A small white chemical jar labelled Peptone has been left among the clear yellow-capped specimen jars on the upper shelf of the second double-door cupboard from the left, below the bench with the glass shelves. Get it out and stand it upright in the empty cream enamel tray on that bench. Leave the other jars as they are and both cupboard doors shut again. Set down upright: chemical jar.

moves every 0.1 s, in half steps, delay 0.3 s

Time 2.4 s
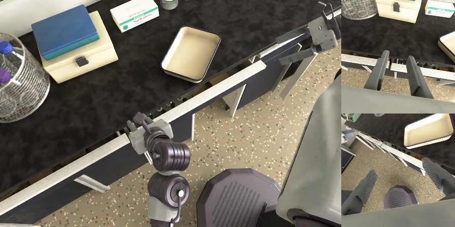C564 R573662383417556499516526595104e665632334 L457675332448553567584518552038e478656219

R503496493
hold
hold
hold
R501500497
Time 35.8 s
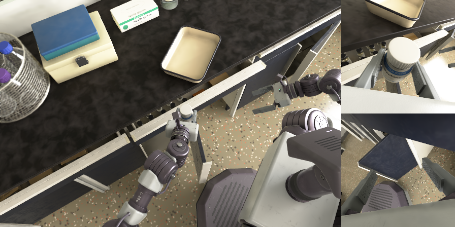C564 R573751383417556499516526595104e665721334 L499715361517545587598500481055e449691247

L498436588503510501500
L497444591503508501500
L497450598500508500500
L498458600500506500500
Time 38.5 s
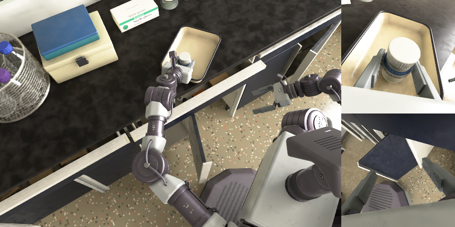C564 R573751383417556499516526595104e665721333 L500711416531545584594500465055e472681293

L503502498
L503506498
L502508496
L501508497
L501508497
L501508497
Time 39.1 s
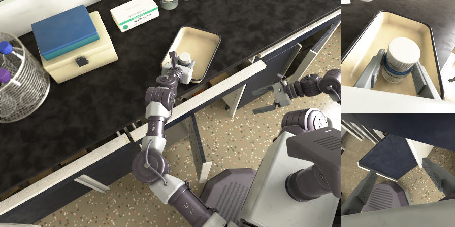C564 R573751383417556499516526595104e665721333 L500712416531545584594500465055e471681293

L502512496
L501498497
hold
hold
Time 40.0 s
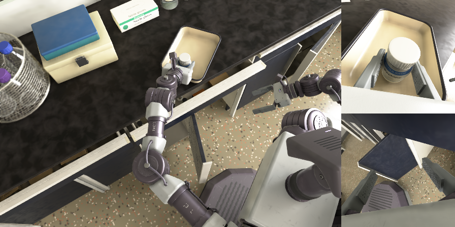C564 R573751383417556499516526595104e665721334 L500713416531545584594500465055e471682293

hold
hold
hold
hold
hold
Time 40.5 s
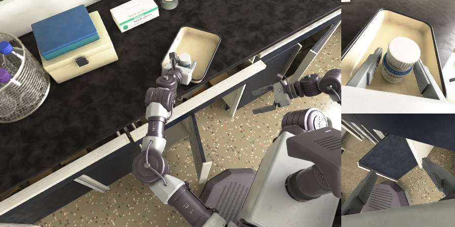C564 R573751383417556499516526595104e665721334 L500713416531545584594500465071e471682293

hold
L500496496500500500520
L498490489
L496482482
L491470470
L486458459
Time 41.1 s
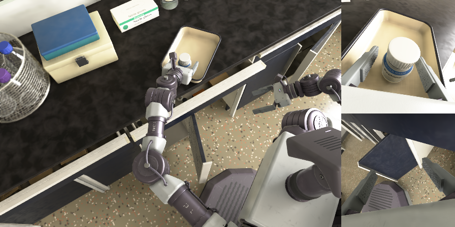C564 R573751383417556499516526595104e665721334 L500713416531545584594500465084e471682293

L483444449
L481438443
L481436439
L487446433
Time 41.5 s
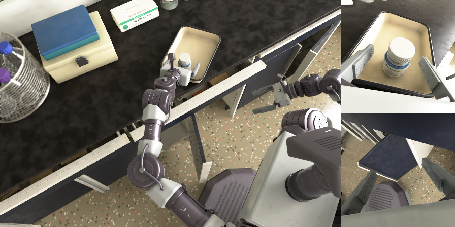C564 R573751383417556499516526595104e665721334 L498708411531545584594500465104e468679289

L496468429498502501500
L510500425497502502500
L521532424497502502500
L529552421497502502500
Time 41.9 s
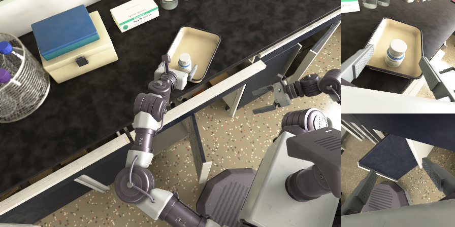C564 R573751383417556499516526595104e665721334 L494697400531545584594500465104e461673279

L532562419497504502500
L533564421497504502500
L533566421
L532568422496504500500
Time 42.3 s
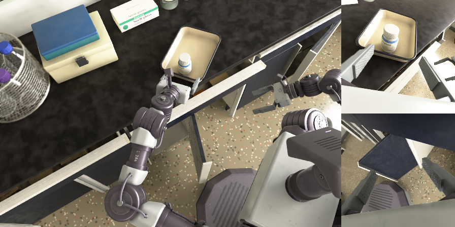C564 R573751383417556499516526595104e665721334 L497701385531547583594501465104e455676268

L531568424
L529572426496504500500
L527574427497502502500
L526576428497502502500
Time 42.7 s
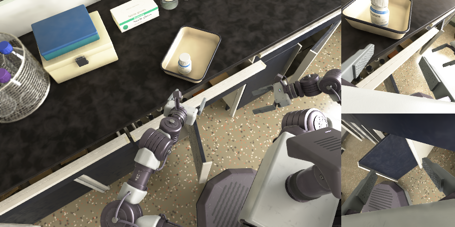C564 R573751383417556499516526595104e665721334 L503714371532549581593501463104e451685258

L527578429497502502500
L526582432496504500500
L524582433496504500500
L524586433496504500500
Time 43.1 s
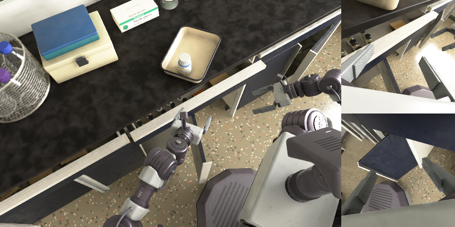C564 R573751383417556499516526595104e665721334 L509728357533551580592501462104e450696248

L524586433496502500500e518560442
L524588436494502501500
L521590440495502503500
L520592448495502503500
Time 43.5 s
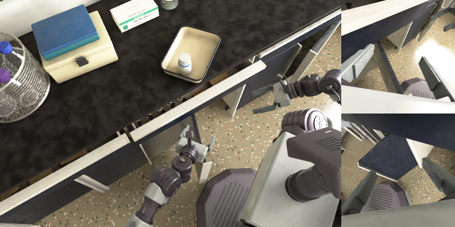C564 R573751383417556499516526595104e665721334 L513744344534554577591500459104e452708238

L512592459
L506590472498496501500
L502586485500492500500
L499572494500492500500
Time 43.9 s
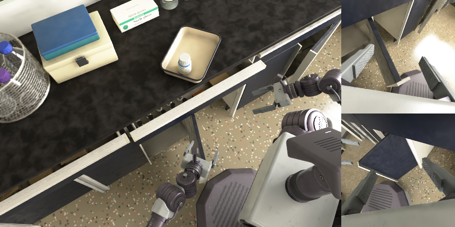C564 R573751383417556499516526595104e665721334 L518761333534557575591500458104e458720227

L496554498500494500500
L490534499500494500500
L477522500500494500500e503500493
L457518499500492500500
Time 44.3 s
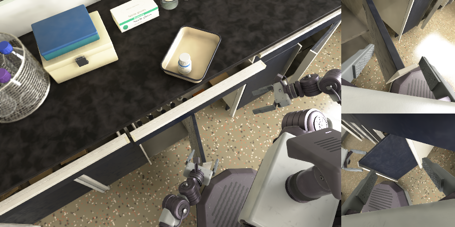C564 R573751383417556499516526595104e665721334 L518778329532557576592500461104e465731219

L433518494500488500500
L414524487500484500500
L406526485500482500500
L408530489501480502500
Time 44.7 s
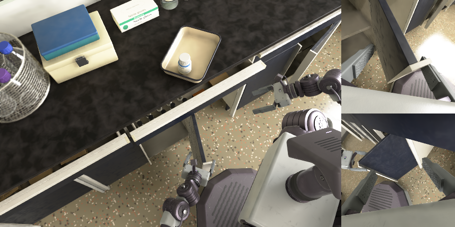C564 R573751383417556499516526595104e665721334 L514784329529557577594500465104e467732218

L409534493501478502500
L409538497501478502500
L409538505500478500500
L410538511500478500500
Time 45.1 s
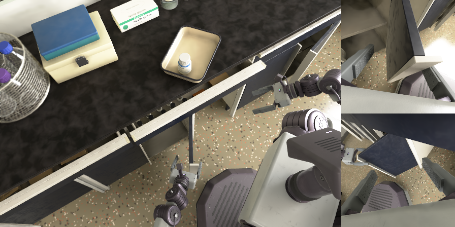C564 R573751383417556499516526595104e665721334 L498789327520557579597500476104e467730211

L410538514500478500500
L408540515498478501500
L409542516498476501500
L411542520501476502500
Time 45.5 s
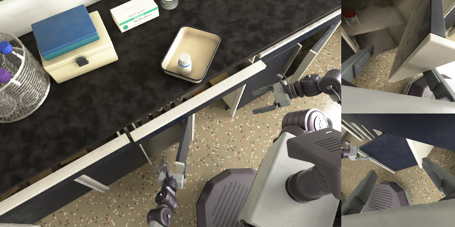C564 R573751383417556499516526595104e665721334 L480796328509557582599500490104e468732211

L416542524501474502500
L418540527501474502500
L423542531500472500500
L425538535500470500500
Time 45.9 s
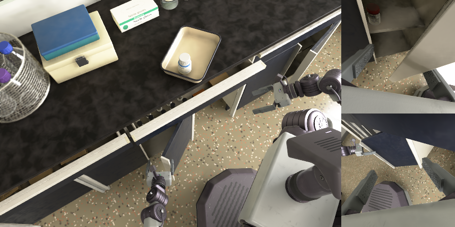C564 R573751383417556499516526595104e665721334 L463805331497558582600500505104e469735216

L426532541498468501500
L433522544498466501500
L440510544501466502500
L452504537501468502500
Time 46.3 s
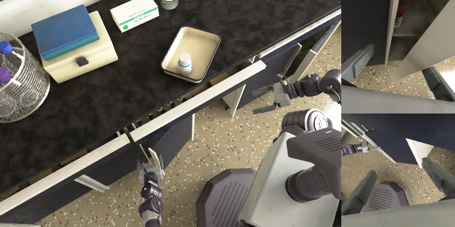C564 R573751383417556499516526595104e665721334 L447813337482557580597500523104e472740227

L466498528500474500500
L479496515500480500500
L494492499500488500500
L509490480500492500500
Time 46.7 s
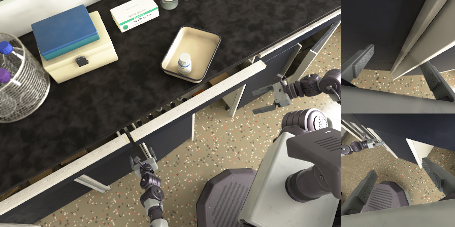C564 R573751383417556499516526595104e665721334 L435816346465557574590500543104e476744240

L522486460
L531486451
L527488453
L519490467
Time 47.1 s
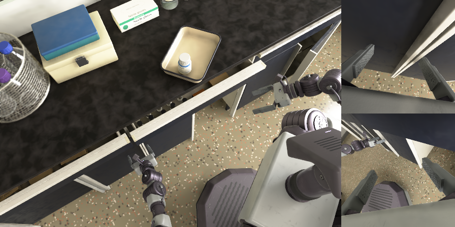C564 R573751383417556499516526595104e665721334 L433815346458558570586500552104e477745241

hold
hold
hold
hold
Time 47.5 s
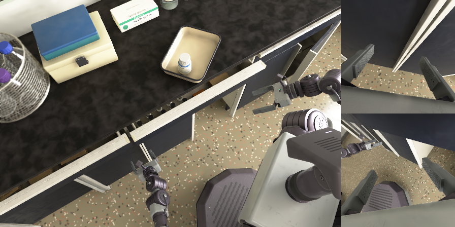C564 R573751383417556499516526595104e665721334 L438813338457558570585500552104e477745231

hold
hold
L500500500
hold
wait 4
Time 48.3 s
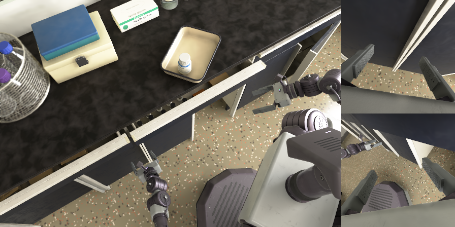C564 R573751383417556499516526595104e665721334 L438813338457558570585500552104e477745230

hold
hold
hold
hold
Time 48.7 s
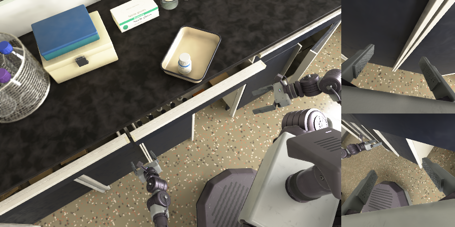C564 R573751383417556499516526595104e665721334 L438813338457558570585500552104e477745230

hold
hold
